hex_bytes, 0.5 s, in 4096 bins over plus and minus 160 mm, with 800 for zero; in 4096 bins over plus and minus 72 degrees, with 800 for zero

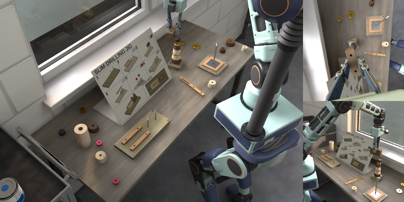R 112 876 1298, 0 100 1, 88 1 -47, 27. Base. Camera 1135, 0 73 68, 100 0 0

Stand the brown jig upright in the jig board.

2BAA6680F7FB80585CE03800800800
